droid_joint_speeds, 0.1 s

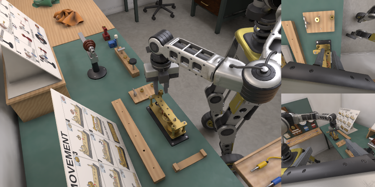R joints 46 44 -19 105 -60 83 -44, 411 -125 1195, -6 93 -35, 100 7 1, 110. L joints 65 52 -72 101 -105 91 -36, 446 254 943, 0 0 -100, -99 -14 0, 25. Torso joints 476. Base. Camera 505 816 1536, 2 -68 -73, -100 4 -6

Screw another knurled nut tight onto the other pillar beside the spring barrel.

[0.00, 0.00, 0.00, 0.00, 0.00, 0.00, 0.00, 0.00, 0.08, 0.02, 0.04, 0.04, 0.07, 0.10, 0.02, 0.73, 0.000, 0.000, 0.000, 0.00]
